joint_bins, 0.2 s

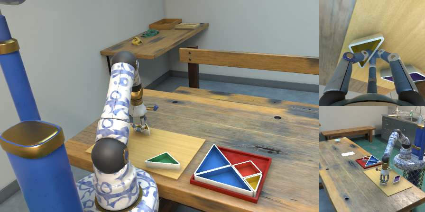R joints -19 48 11 84 -11 49 -146, 544 241 39, 0 0 -100, -100 0 0, 0, tips 0 -8 145, 5 5 144, -5 5 144. Torso joints 478. Base. Camera -468 -534 790, 75 48 -44, 50 -86 -9

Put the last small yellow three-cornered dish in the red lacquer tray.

128 128 128 128 128 128 128 67 128 127 128 127 128 127 128 128 127 128 128 128 128
